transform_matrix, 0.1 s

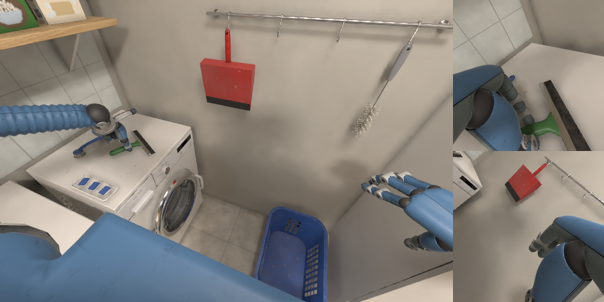R 534 -321 144, 56 7 -82, 57 69 45, 154, tips 26 -17 196, 37 167 198, 7 168 200, -22 168 194. L 570 788 28, 13 -6 -99, -40 -92 0, 10, tips 25 -47 198, 31 -94 200, 11 -70 106, -19 -66 93. Camera 94 34 657, 68 27 -68, 37 -93 0
right matrix: -0.602 0.566 0.564 0.534 0.717 0.694 0.069 -0.321 -0.352 0.445 -0.823 0.144; gripper: 0.154; thumb: 0.026 -0.017 0.196; index: 0.037 0.167 0.198; middle: 0.007 0.168 0.200; ring: -0.022 0.168 0.194
left matrix: 0.906 -0.403 0.129 0.570 -0.399 -0.915 -0.056 0.788 0.140 -0.001 -0.990 0.028; gripper: 0.010; thumb: 0.025 -0.047 0.198; index: 0.031 -0.094 0.200; middle: 0.011 -0.070 0.106; ring: -0.019 -0.066 0.093

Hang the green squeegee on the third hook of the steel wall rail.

right matrix: -0.601 0.566 0.564 0.534 0.717 0.694 0.069 -0.321 -0.353 0.446 -0.823 0.144; index: 0.037 0.167 0.199
left matrix: 0.817 -0.565 0.115 0.563 -0.559 -0.825 -0.080 0.774 0.140 0.001 -0.990 0.031; gripper: 0.000; thumb: 0.029 -0.074 0.190; index: 0.034 -0.069 0.190; middle: 0.011 -0.070 0.102; ring: -0.019 -0.068 0.091
